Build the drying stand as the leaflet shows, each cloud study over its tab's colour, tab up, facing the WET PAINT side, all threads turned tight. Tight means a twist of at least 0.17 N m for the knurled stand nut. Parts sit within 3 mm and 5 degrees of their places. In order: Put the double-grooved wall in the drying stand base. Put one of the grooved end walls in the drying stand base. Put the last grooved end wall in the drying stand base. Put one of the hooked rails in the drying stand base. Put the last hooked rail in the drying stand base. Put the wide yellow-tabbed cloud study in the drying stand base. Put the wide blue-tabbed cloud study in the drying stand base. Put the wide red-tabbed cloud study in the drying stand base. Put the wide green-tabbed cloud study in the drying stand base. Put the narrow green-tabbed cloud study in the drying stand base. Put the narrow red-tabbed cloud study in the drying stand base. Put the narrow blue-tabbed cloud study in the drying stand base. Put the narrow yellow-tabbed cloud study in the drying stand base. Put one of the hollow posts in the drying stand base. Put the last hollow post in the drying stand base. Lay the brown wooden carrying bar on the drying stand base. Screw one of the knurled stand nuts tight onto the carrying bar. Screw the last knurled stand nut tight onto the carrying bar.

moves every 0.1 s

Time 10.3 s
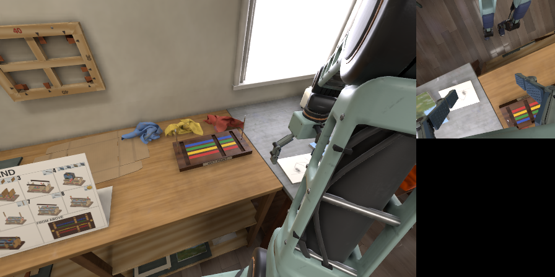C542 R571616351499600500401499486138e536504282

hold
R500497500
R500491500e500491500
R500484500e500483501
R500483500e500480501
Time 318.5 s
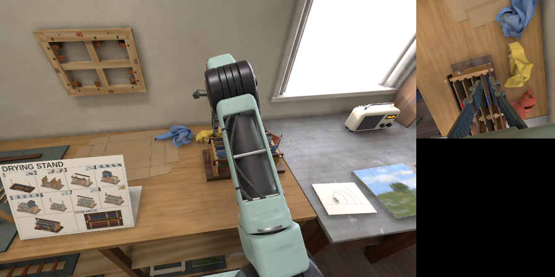C542 R503633417500600500486500599020e508540332

R452512483
R452512480500499501500
R456511480
R462509482
R474506487
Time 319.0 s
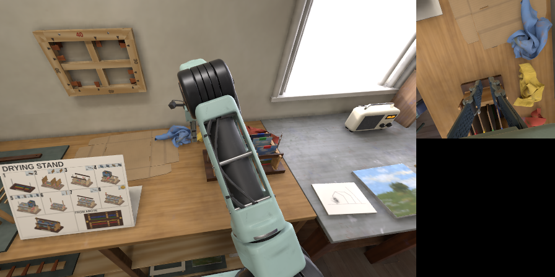C542 R481639408500600501485499599020e496538326

R488503494
hold
hold
R500500500
hold
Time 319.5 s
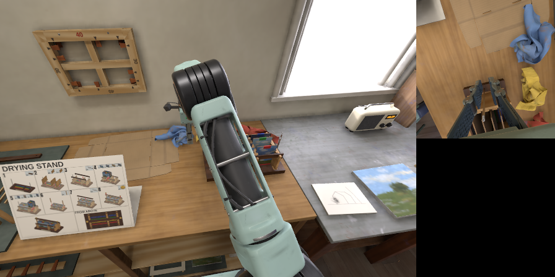C542 R476640405500600500485499599020e495538325

hold
B500502500
B500505500
B500507500
B500509500
B500510500
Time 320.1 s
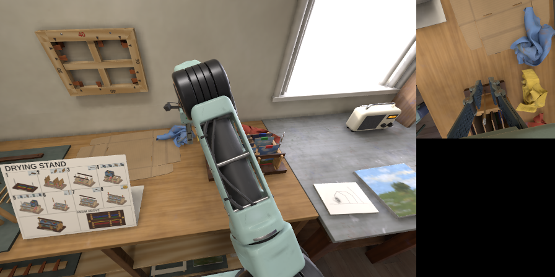C542 R476640405499600500485500599020e495538325

B500512500
B500514500
B500516500
B500517500
B500519500
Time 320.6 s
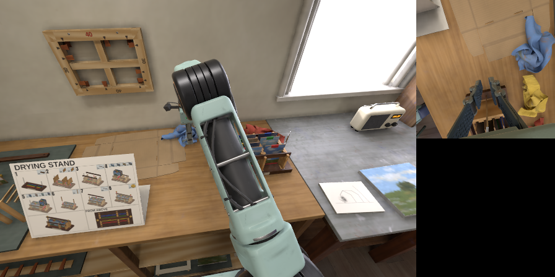C542 R476640405500600500485499599020e495538325

B500521500
B500523500
B500524500
B500526500
B500527500
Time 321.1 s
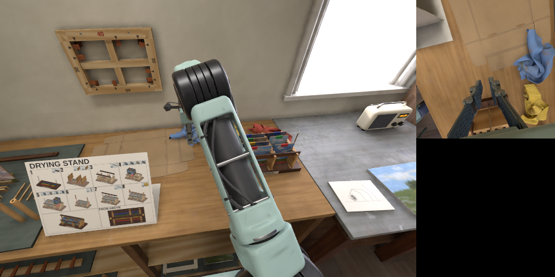C542 R476640405499600500485499599020e495538325

B500528500
B500530500
B500532500
B500532500
B500533500
